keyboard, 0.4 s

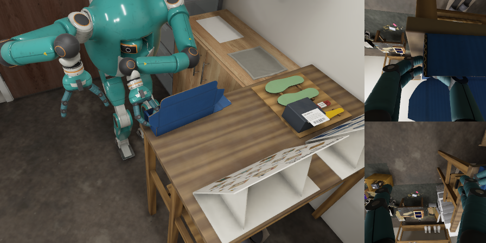R -298 705 679, 5 99 -9, 88 0 48, 126, tips 0 -75 146, 12 74 147, -12 74 147. L -72 822 725, 41 69 -60, 84 -3 54, 4, tips 0 11 145, 12 -11 146, -12 -11 145. Base. Camera 1716, 5 74 67, 100 -7 0

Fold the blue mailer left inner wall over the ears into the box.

L> z9 thumb 0 12 4 index 0 -12 2 middle 0 -11 2
